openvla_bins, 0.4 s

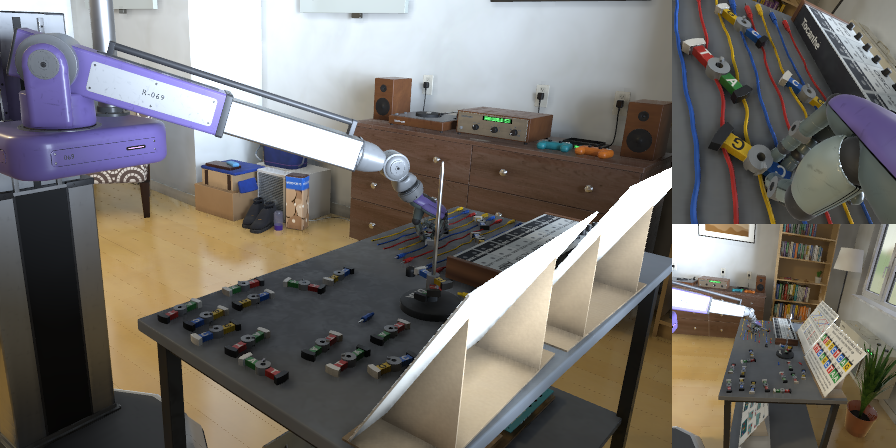R 241 34 1561, -4 91 41, 100 0 9, 9, tips 15 37 121, 24 60 122, 7 60 122, -8 29 68, -16 30 59. Base. Camera 525, 3 -95 -31

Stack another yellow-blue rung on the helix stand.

128 109 120 128 130 129 0 128 128 128 128 128 128 128 128 128 128 128 126 127 129 127 128 128 128
